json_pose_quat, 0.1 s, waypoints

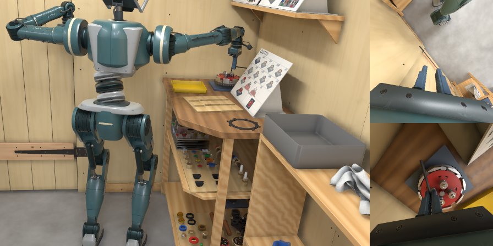R 505 -577 963, 1 -1 -100, -96 26 -1, 4. L 300 360 1036, 0 0 -100, -82 58 1, 22. Base. Camera -1669 -475 1388, 93 7 -35, 10 -99 7
{"right": {"position": [0.505, -0.577, 0.963], "rotation": [0.002, -0.607, 0.795, -0.006], "gripper": 0.004}, "left": {"position": [0.300, 0.360, 1.036], "rotation": [0.002, 0.461, -0.888, -0.002], "gripper": 0.022}, "base": [0.000, 0.000, 0.000]}

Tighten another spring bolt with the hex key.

{"right": {"position": [0.498, -0.572, 0.962], "rotation": [0.002, -0.324, 0.946, -0.006], "gripper": 0.000}, "left": {"position": [0.301, 0.361, 1.035]}}
